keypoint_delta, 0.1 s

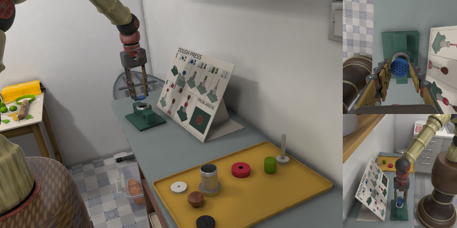R -181 448 1158, 0 100 1, 87 0 49, 42. Camera 574, -5 43 90, 99 11 0

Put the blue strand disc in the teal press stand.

R500502501509501504492501495
